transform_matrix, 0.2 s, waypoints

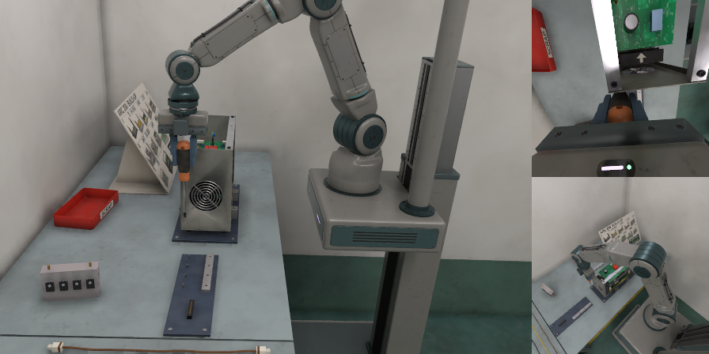R 518 150 226, -1 0 -100, -100 4 1, 31. Base. Camera 387 1251 639, -6 -92 -38, -100 4 6
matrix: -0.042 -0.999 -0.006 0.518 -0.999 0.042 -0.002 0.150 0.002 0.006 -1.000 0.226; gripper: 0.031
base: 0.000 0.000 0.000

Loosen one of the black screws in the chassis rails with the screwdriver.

matrix: -0.190 -0.982 0.001 0.517 -0.982 0.190 0.003 0.150 -0.003 0.000 -1.000 0.261; gripper: 0.022
